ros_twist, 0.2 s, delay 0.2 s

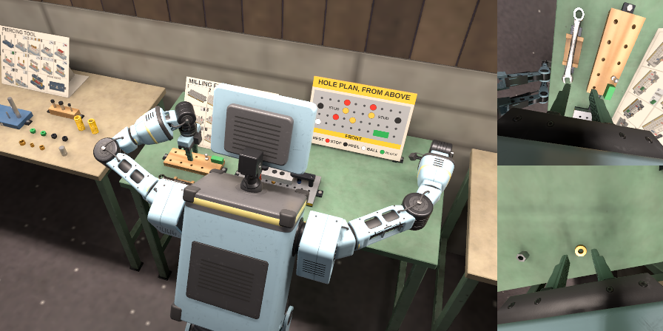R 592 -566 41, 0 0 -100, 100 0 0, 42. L 375 336 167, 0 0 -100, 100 -1 0, 36. Base. Camera -751 -342 1468, 64 25 -73, 33 -94 -4

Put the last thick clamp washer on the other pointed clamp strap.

right_twist: {linear: {x: 0.006, y: -0.001, z: -0.030}, angular: {x: 0.00, y: 0.00, z: 0.00}}
right_gripper: {position: 0.042}
left_twist: {linear: {x: 0.000, y: 0.000, z: 0.000}, angular: {x: 0.00, y: 0.00, z: 0.00}}
left_gripper: {position: 0.036}
cmd_vel: {linear: {x: 0.000, y: 0.000}, angular: {z: 0.00}}
